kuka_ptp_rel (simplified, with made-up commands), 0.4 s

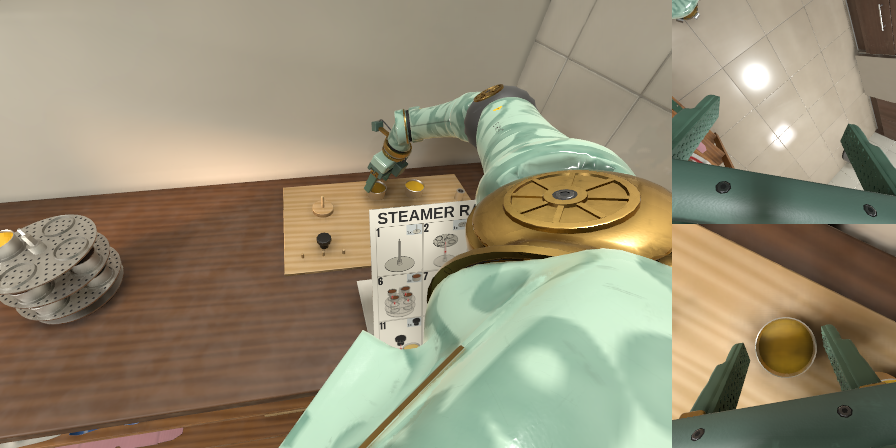R joints 69 73 -104 46 -68 49 -46, 414 -700 58, 33 -4 -94, -13 -99 0, 66. L joints 135 24 -127 114 159 -113 108, 349 208 328, -19 48 -86, 4 88 48, 110. Torso joints 419. Base. Head -53 46. Camera 88 -65 608, 42 -56 -72, -80 -60 0

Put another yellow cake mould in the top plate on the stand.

R: PTP_REL {A1 -4.02, A2 -2.61, A3 1.47, A4 -3.89, A5 4.05, A6 -1.25, A7 -2.90}
L: PTP_REL {A1 0.05, A2 0.06, A3 0.00, A4 0.11, A5 -0.02, A6 0.03, A7 0.03}
SET_base({forward 0.2, left 0.2, turn_left 0.02})
